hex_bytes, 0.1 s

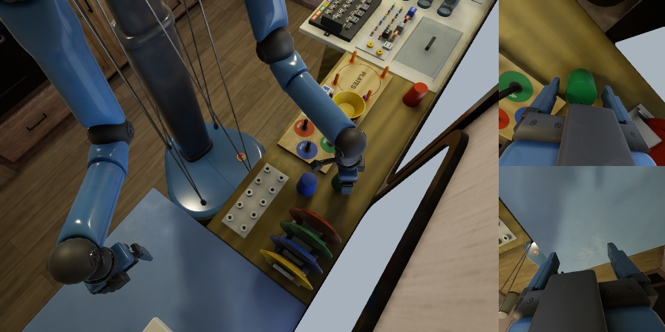R -312 728 52, 0 100 0, -75 0 -66, 94. L 271 857 334, 20 98 -2, -8 -1 -100, 82. Base. Camera 1671, -3 91 40, 100 3 0

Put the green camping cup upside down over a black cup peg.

8008008008008008000008008008008008008007CC800800800
